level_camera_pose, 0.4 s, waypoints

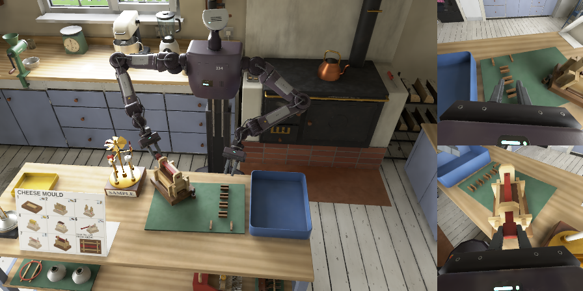R -353 1254 1356, 45 70 -55, -78 0 -63, 27. L 28 1239 1210, -31 62 -72, -91 1 40, 26. Base. Camera 1409, -1 66 75, 100 2 0
R412813589545570445422500437027 L507810552469562428409501540026 B500500500

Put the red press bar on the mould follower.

R416813584546569444422500437000
